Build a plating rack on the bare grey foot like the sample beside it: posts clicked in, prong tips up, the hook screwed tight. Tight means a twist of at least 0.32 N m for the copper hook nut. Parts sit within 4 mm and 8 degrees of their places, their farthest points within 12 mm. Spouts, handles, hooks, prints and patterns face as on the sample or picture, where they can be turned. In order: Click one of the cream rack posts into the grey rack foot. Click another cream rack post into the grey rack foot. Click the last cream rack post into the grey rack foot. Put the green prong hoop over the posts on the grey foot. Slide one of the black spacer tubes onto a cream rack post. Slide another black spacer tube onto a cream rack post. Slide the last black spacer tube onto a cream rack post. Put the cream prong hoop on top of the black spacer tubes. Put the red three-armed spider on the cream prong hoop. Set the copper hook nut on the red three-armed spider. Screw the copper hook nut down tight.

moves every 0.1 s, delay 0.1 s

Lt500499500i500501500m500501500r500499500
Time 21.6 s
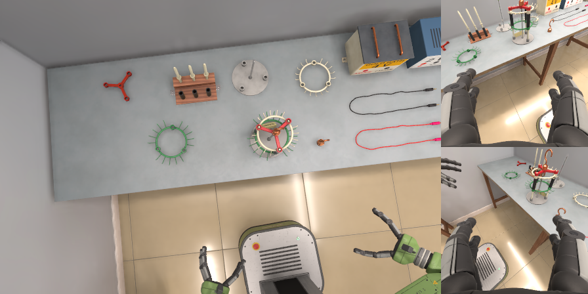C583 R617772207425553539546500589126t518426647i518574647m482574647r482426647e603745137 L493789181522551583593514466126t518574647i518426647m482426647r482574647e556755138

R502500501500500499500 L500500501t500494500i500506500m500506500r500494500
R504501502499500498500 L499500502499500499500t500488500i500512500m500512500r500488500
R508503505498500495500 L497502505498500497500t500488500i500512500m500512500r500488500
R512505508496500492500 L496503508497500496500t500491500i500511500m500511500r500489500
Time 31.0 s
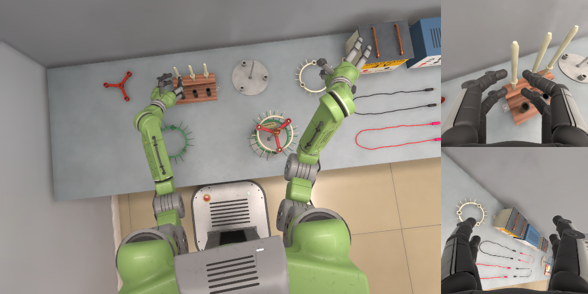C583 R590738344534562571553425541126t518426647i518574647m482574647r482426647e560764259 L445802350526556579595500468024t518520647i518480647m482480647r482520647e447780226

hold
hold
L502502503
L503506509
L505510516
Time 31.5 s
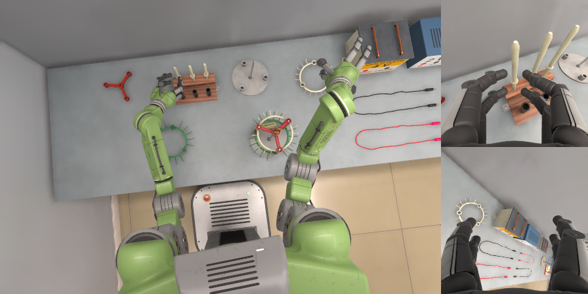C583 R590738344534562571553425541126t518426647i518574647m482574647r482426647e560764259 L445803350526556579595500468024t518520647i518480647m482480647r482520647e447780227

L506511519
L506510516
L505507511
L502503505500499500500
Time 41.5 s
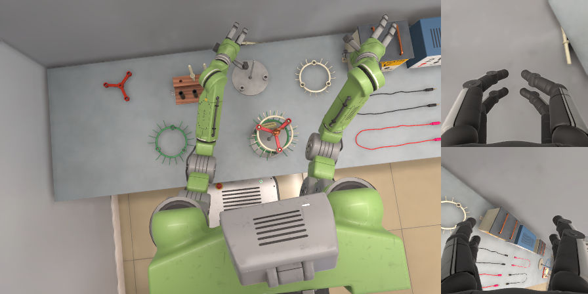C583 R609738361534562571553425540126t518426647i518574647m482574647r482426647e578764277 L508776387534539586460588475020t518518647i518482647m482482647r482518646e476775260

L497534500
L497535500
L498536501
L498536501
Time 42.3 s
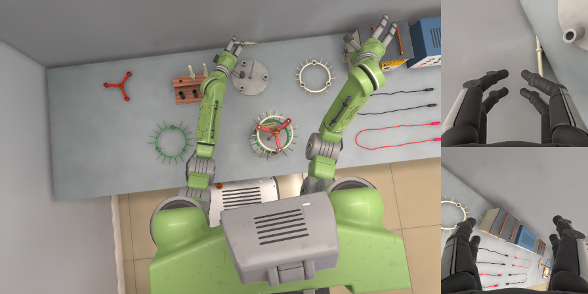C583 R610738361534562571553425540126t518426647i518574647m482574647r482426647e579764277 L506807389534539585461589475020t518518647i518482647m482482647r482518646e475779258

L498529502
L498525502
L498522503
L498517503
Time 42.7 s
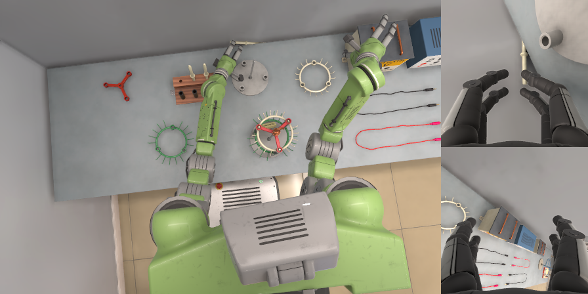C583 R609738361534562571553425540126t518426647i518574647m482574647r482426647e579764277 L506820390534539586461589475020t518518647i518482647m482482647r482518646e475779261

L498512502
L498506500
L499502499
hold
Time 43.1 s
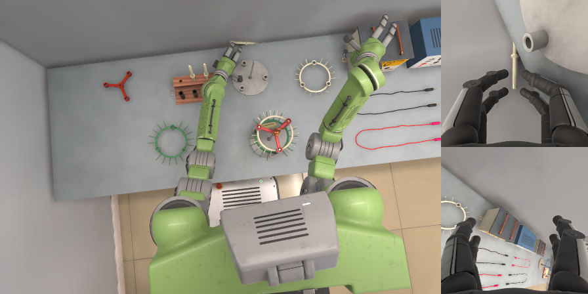C583 R609738361534562571553425540126t518426647i518574647m482574647r482426647e579764277 L505825391534539586461589475020t518518647i518482647m482482647r482518646e475779264

hold
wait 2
L500498499
L500497499
hold
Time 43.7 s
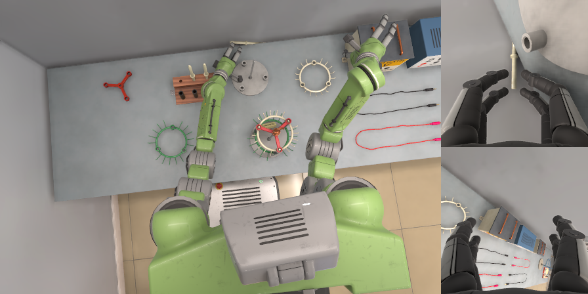C583 R609738361534562571553425540126t518426647i518574647m482574647r482426647e579764277 L505826391534539586461589475020t518518647i518482647m482482647r482518646e475779264

hold
hold
Lt500488499
hold
hold
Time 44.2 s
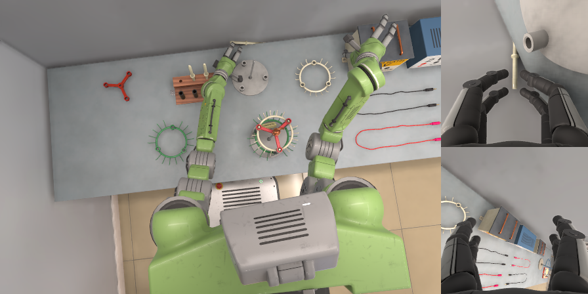C583 R609738361534562571553425540126t518426647i518574647m482574647r482426647e579764277 L505825391534539586461589475015t518513646i518482647m482482647r482518646e475779264

hold
hold
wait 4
L501501502
L502502505
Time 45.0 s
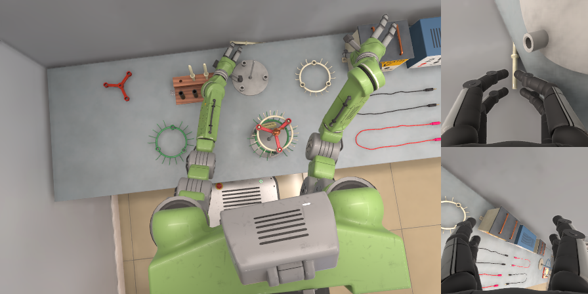C583 R609738361534562571553425540126t518426647i518574647m482574647r482426647e579764277 L505825391534539586461589475008t518506646i518482647m482482647r482518646e475779264

L504503508501501500500
L504505509
L504505509
L503503507500500499500
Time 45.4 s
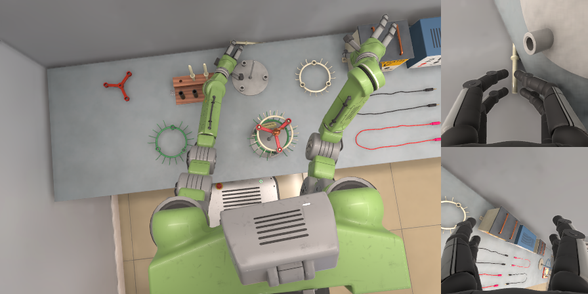C583 R609738361534562571553425540126t518426647i518574647m482574647r482426647e579764277 L507827395535538586461589476008t518506646i518482647m482482647r482518646e476776269

L503502505
L501501504
hold
L500499499
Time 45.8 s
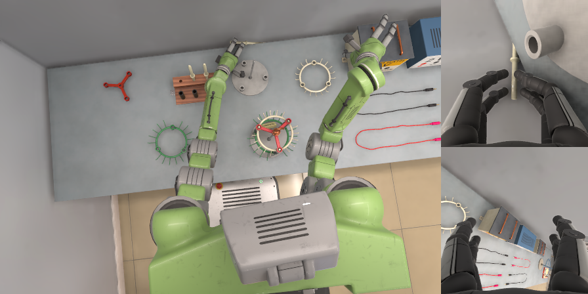C583 R610738361534562571553425540126t518426647i518574647m482574647r482426647e579764277 L508829398535538586462589476008t518506646i518482647m482482647r482518646e477773274

Lt500500501
hold
Lt500501501m500509500r500492500
Lm500502500r500482493
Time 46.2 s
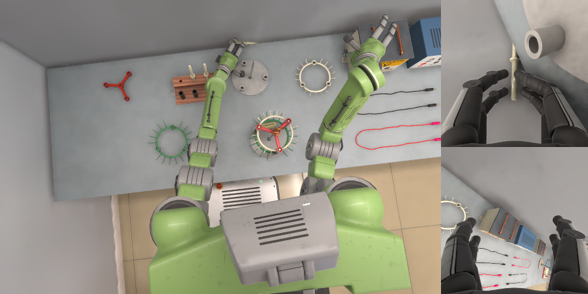C583 R609738361534562571553425540126t518426647i518574647m482574647r482426647e579764277 L508829398535538585462589476008t518506646i518482647m482482646r482518646e477773275

Lt500501499m500518492r500482492
Lt500500499m500518492r500482492
Lt500500499m500518492r500483491
Lt500500499m500518492r500483491
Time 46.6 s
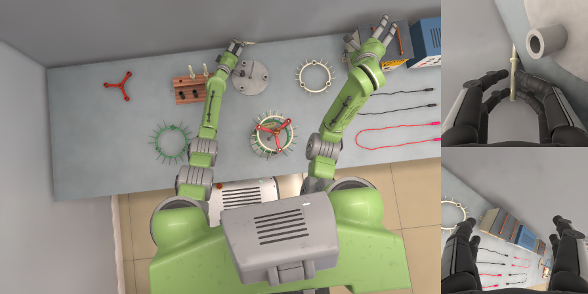C583 R610738361534562571553425540126t518426647i518574647m482574647r482426647e579764277 L508829398535538585462589476008t518506645i518482647m482487646r482509644e477772275

hold
Lt500502500
Lt500503502
Lt500504503
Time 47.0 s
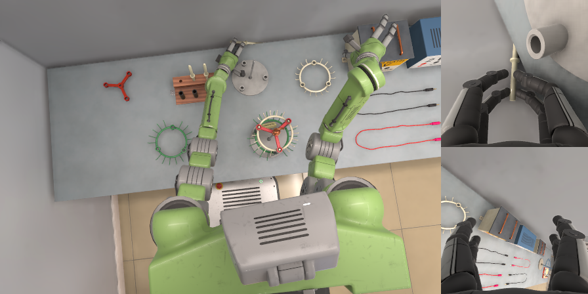C583 R610738361534562571553425540126t518426647i518574647m482574647r482426647e579764277 L508829398535538585462589476007t518505644i518482647m482487646r482509644e477772275

hold
hold
hold
L499494498
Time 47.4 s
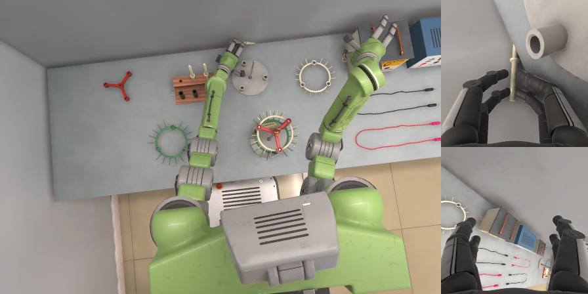C583 R610738361534562571553425540126t518426647i518574647m482574647r482426647e579764277 L508829398535538585462589476010t518508647i518482647m482487646r482509644e477772275

L500490497
L500485497t500497498
L499483497
L499482498t500498499
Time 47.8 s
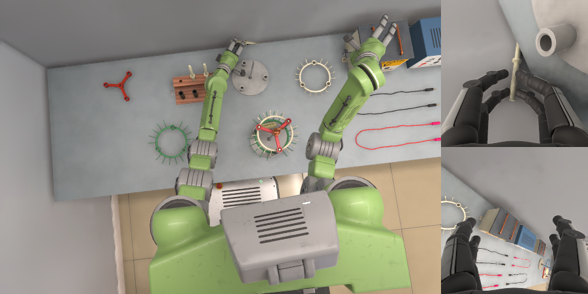C583 R610738361534562571553425540126t518426647i518574647m482574647r482426647e579764277 L509825398535538585462589476009t518507646i518482647m482487646r482508643e477774273

L499483498
L499483498
L499483498m500519491r500485493
L500483498
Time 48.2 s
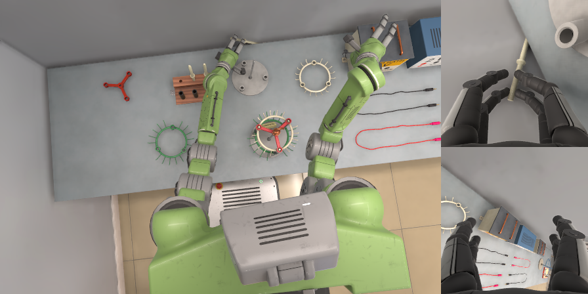C583 R609738361534562571553425540126t518426647i518574647m482574647r482426647e579764277 L508819398535538585461589476008t518506646i518482647m482486646r482507643e476775270

L500483497
L499479496
L498476495
L498475495
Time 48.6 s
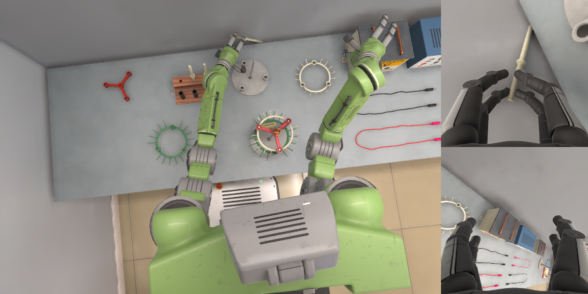C583 R610738361534562571553425540126t518426647i518574647m482574647r482426647e579764277 L508811397535538585461589476008t518506646i518482647m482486646r482508643e476776267

L499476494
L499480495
L499485496
L499492498
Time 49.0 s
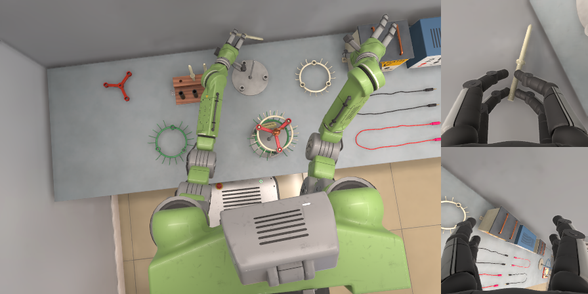C583 R609738361534562571553425540126t518426647i518574647m482574647r482426647e579764277 L508802395535538585461589476008t518506646i518482647m482486646r482508643e476776265

L499496499
hold
hold
L499494495
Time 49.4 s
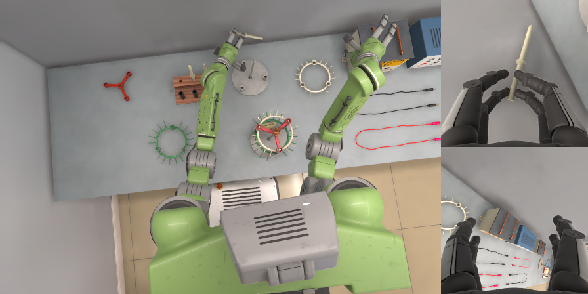C583 R609738361534562571553425540126t518426647i518574647m482574647r482426647e579764277 L508801395535538585461589476008t518506646i518482647m482486646r482508643e476776264

L497489491
L494483486
L493478483
L492475481
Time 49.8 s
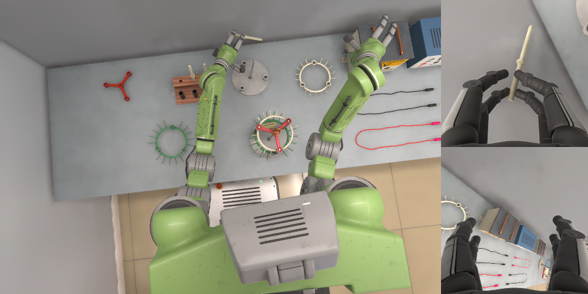C583 R610738361534562571553425540126t518426647i518574647m482574647r482426647e579764277 L506796391535538585461589476008t518506646i518482647m482486646r482508643e475777261

L491475481
L491475481
L492475481
L493475481
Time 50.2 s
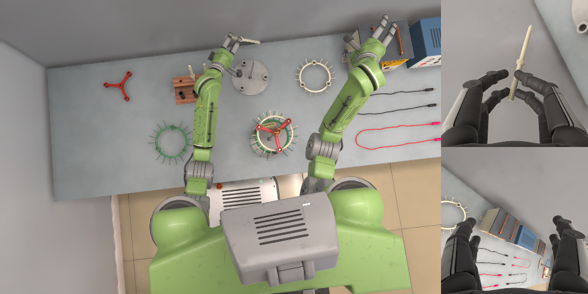C583 R609738361534562571553425540126t518426647i518574647m482574647r482426647e579764277 L503786383535538586461589476008t518506646i518482647m482486646r482508643e473778255

L492475480
L492474480
L492476482e498502493
L494481486e498502495
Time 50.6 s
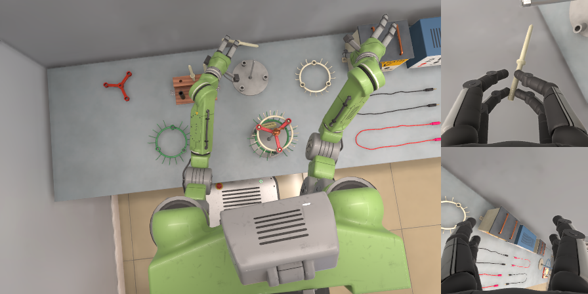C583 R609738361534562571553425540126t518426647i518574647m482574647r482426647e579764277 L500776375535538586462589476008t518506646i518482647m482486646r482508643e472779250

L496487490e499500497
L498493494e499499498
Le500500500
L499498499
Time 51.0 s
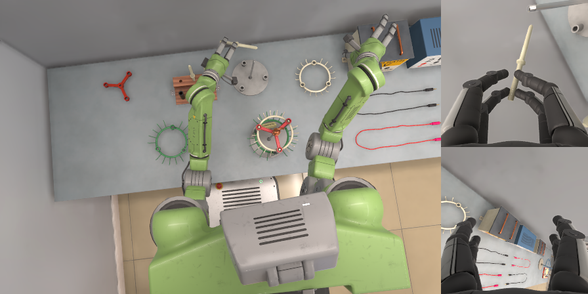C583 R609738361534562571553425540126t518426647i518574647m482574647r482426647e579764277 L498771372535538585461589476008t518506646i518482647m482486646r482508643e472779248

hold
hold
B494507500
B485520500
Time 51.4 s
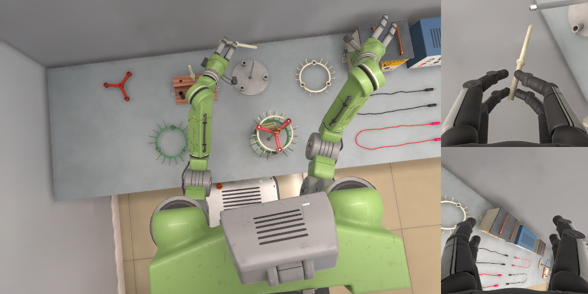C583 R609738361534562571553425540126t518426647i518574647m482574647r482426647e579764277 L498771372535538585461589476008t518506646i518482647m482486646r482508643e472779248

B476532500
B471539500
B470538500
B476531500
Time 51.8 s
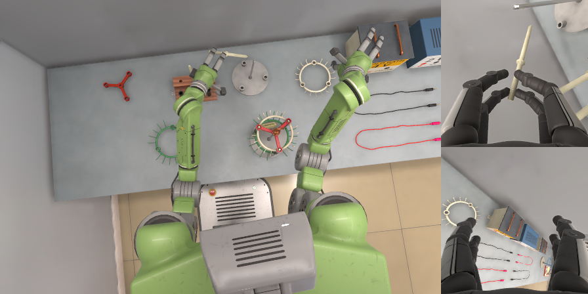C583 R597738349534562571553425540126t518426647i518574647m482574647r482426647e568764267 L486771360535538586462589476008t518506646i518482647m482486646r482508643e461779237

R505503503 B486518500
hold
hold
hold
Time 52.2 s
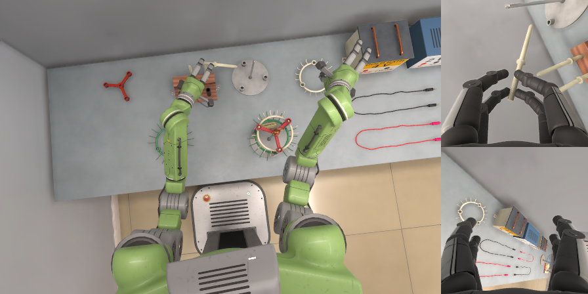C583 R590737342534562571553425540126t518426647i518574647m482574647r482426647e560764259 L479771353535538586462589476008t518506646i518482647m482486646r482508643e453779230

hold
hold
hold
hold
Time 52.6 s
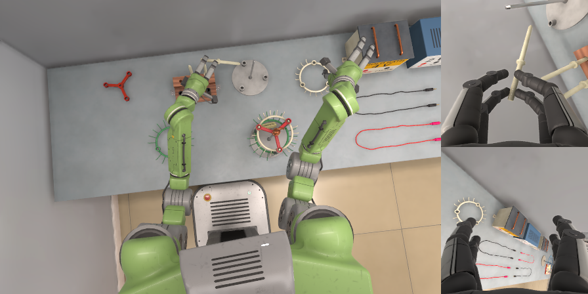C583 R592738344534562571553425540126t518426647i518574647m482574647r482426647e561764259 L480771355535538585461589476008t518506646i518482647m482486646r482508643e454779230

hold
hold
hold
L500504495
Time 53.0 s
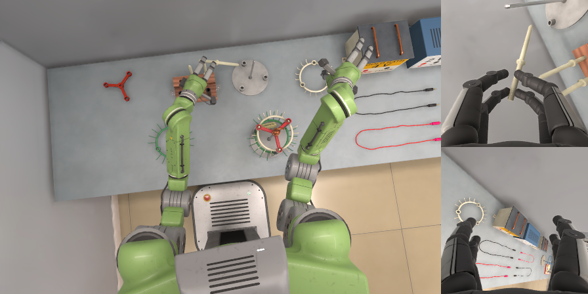C583 R591738344534562571553425540126t518426647i518574647m482574647r482426647e560764259 L480771354535538585461589476008t518506646i518482647m482486646r482508643e454779230

L499509488
L499516481
L500522477
L500526476
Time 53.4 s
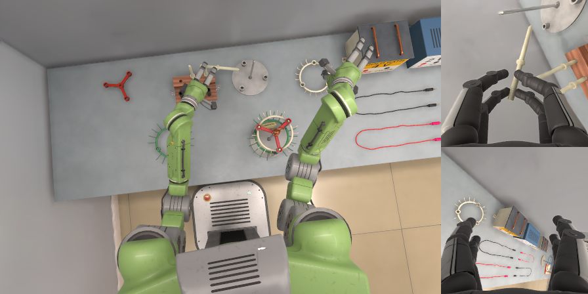C583 R591738343534562571553425540126t518426647i518574647m482574647r482426647e560764259 L480776349535538586462589476008t518506646i518482647m482486646r482508643e453781226

L501526477
L501525478
L501526477
L500526477
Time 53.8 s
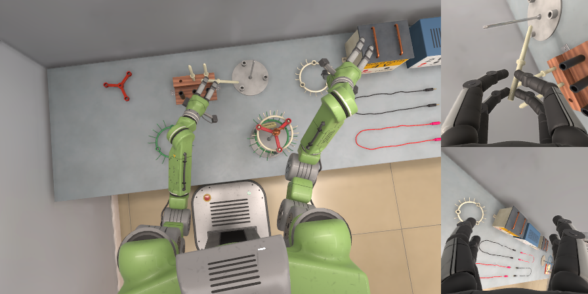C583 R591738343534562571553425540126t518426647i518574647m482574647r482426647e560764259 L480788340535538585462589476008t518506646i518482647m482486646r482508643e453784213

L500526477
L500527478
L500528480
L500526484
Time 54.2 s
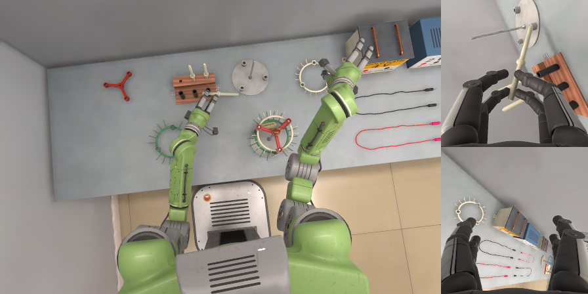C583 R591738343534562571553425540126t518426647i518574647m482574647r482426647e560764259 L481799331535538585461589476008t518506646i518482647m482486646r482508643e452785202

L500523488
L498518492498499498500
L497514495495497495500
L495511497492495492500
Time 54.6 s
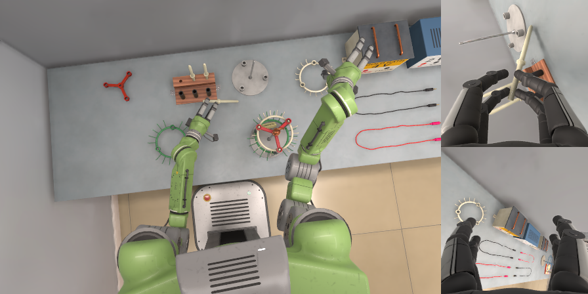C583 R591738343534562571553425540126t518426647i518574647m482574647r482426647e560764259 L480809326535539585464589474008t518506646i518482647m482486646r482508643e451785196

L493510499489493490500
L492510499488492488500
L492510498487491488500
L493510497487492488500
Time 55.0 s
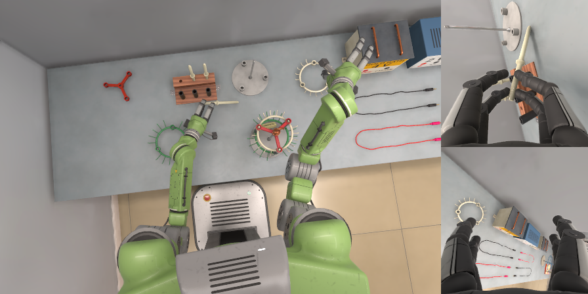C583 R591738343534562571553425540126t518426647i518574647m482574647r482426647e560764259 L477814326533547582481588457008t518506646i518482647m482486646r482508643e452785198

L494509497487492489500
L495509496488492489500
L495509495488492488500
L496509494488492488500
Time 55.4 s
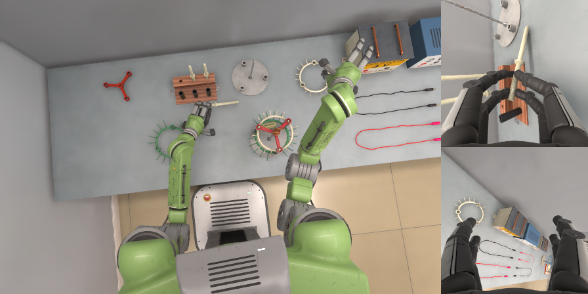C583 R591738343534562571553425540126t518426647i518574647m482574647r482426647e560764259 L475818325532557576501580440008t518506646i518482647m482486646r482508643e452785200

L497509494487492489500
L497508493487492489500
L498507493487492488500
L499508492488492488500
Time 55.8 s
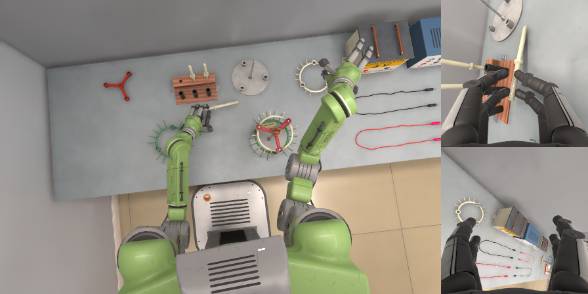C583 R591738343534562571553425540126t518426647i518574647m482574647r482426647e560764259 L474823322534565568522565427008t518506646i518482647m482486646r482508643e452784202

L499507493488492489500
L500507492487492489500
L501506492487492488500
L502506491488492488500
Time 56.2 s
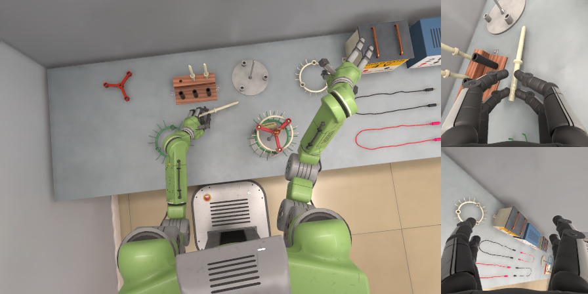C583 R591738343534562571553425540126t518426647i518574647m482574647r482426647e560764259 L474826319538570560541546421008t518506646i518482647m482486646r482508643e452783204

L502505491488492489500
L502504491487492489500
L503503491487492488500
L504503491488492488500
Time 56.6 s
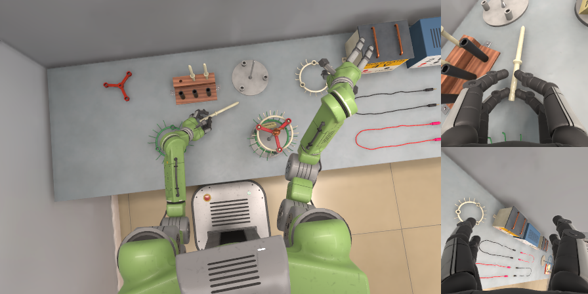C583 R591738343534562571553425540126t518426647i518574647m482574647r482426647e560764259 L475828315543574552556522421008t518506646i518482647m482486646r482508643e452783206

L504502492489493489500
L503502493491495492500
L501501495494496495500
L500499497497498497500
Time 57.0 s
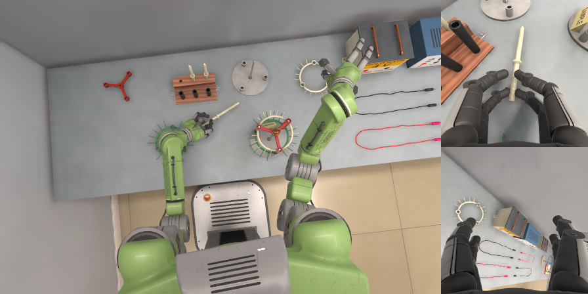C583 R591738343534562571553425540126t518426647i518574647m482574647r482426647e560764259 L477830312549575545565502424008t518506646i518482647m482486646r482508643e452782207

L500499499
hold
hold
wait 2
L499500498
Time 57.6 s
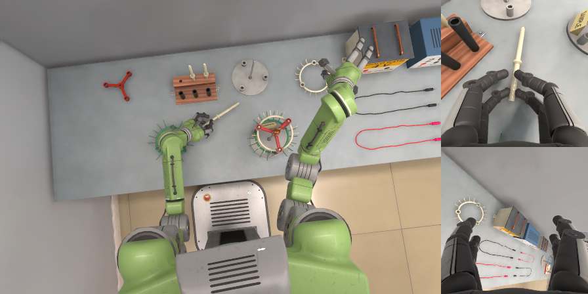C583 R591738343534562571553425540126t518426647i518574647m482574647r482426647e560764259 L477830312550574544566500425008t518506646i518482647m482486646r482508643e452782207

hold
hold
hold
Lt500515501i500497500m500489500r500510500
Lm500490499r500508499
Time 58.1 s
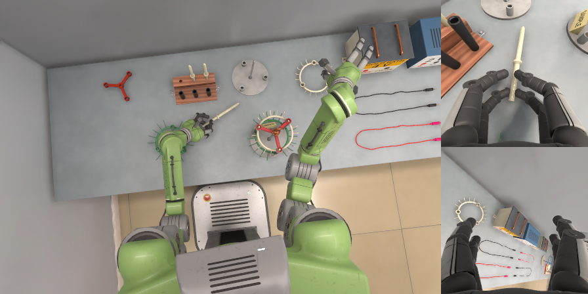C583 R591738343534562571553425540126t518426647i518574647m482574647r482426647e560764259 L477830312550574544566500425009t518507646i518482647m482486646r482508643e452782207

Lm500491498r500508498
Lm500494500r500512501
Lm500499501r500509503
Lm500501502r500505504
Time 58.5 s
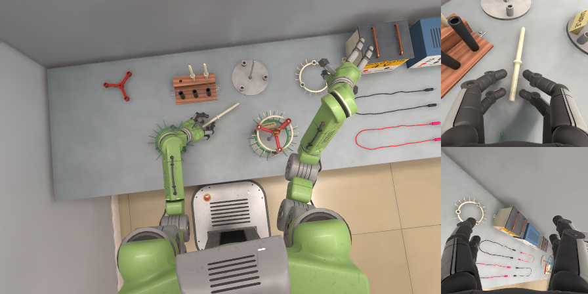C583 R591738343534562571553425540126t518426647i518574647m482574647r482426647e560764259 L477830312550574544566500425026t518521647i518479647m482476645r482519642e452782207

Lm500503501r500501503
Lr500499502
Lr500499501
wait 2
L500494499t500499500r500499501
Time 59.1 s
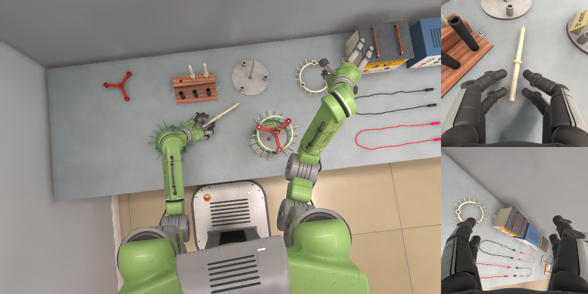C583 R591738343534562571553425540126t518426647i518574647m482574647r482426647e560764259 L477830312550574544566500425026t518521647i518479647m482479646r482522646e452782207

L500488499
L501482500498500503500r500499500
L504479502496501506500
L508482505493503509500
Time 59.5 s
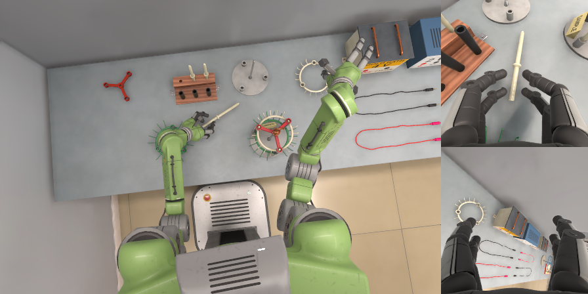C583 R591738343534562571553425540126t518426647i518574647m482574647r482426647e560764259 L477825312548577543566500425025t518520647i518479647m482479646r482521647e452781208

L512488508491503512500
L514491510489503514500
L516493511489503514500
L517494512489503514500
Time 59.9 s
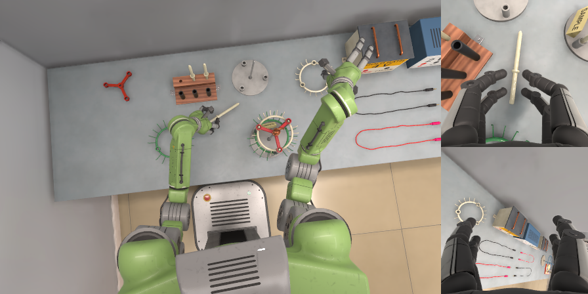C583 R591738343534562571553425540126t518426647i518574647m482574647r482426647e560764259 L482820315535589530563501422025t518520647i518479647m482479646r482521647e453778219

L518496511490503513500
L518498511490503513500
L517499511490504514500e520484540
L515501510490503513500e521483539
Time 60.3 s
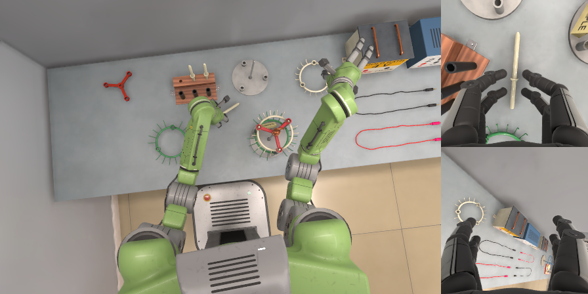C583 R591738343534562571553425540126t518426647i518574647m482574647r482426647e560764259 L489820320517598514559501419025t518520647i518479647m482479646r482521647e459771235

L513502508490503512500e520483534
L509502505493502509500
L505501502496501506500
L501501500
